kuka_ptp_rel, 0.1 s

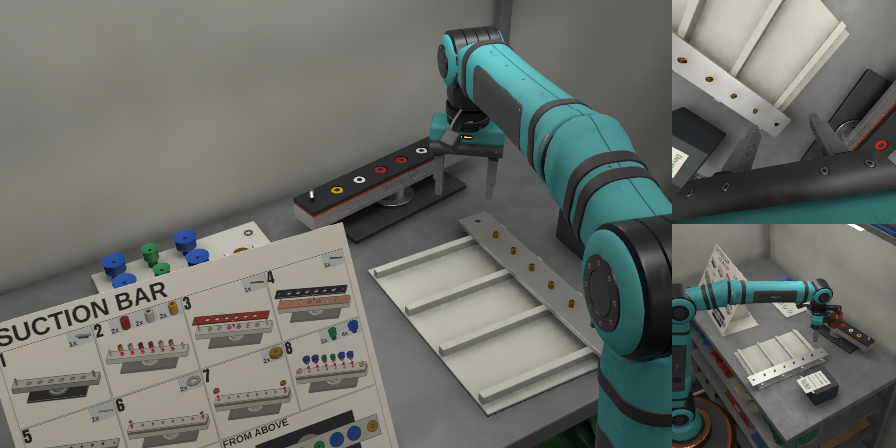R joints 30 5 93 0 82 22, 622 -324 114, 0 0 -100, 79 61 0, 68. Base. Camera -109 515 849, 64 -50 -59, -64 -76 -4

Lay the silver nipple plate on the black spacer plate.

PTP_REL {A1 1.28, A2 -1.97, A3 2.48, A4 -0.18, A5 -0.46, A6 -7.37}
